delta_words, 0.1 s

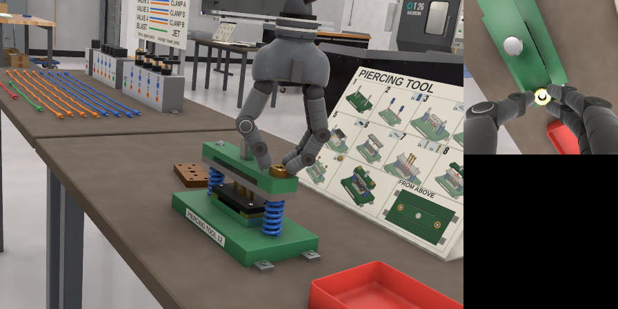R 93 207 754, 0 100 1, 100 0 6, 17, tips 0 -21 176, 15 18 177, -15 20 177. Base. Camera 360, 3 27 96, 99 -10 0

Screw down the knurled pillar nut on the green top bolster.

R right 0 open 14t500493500i500508500m500507500 B500500500
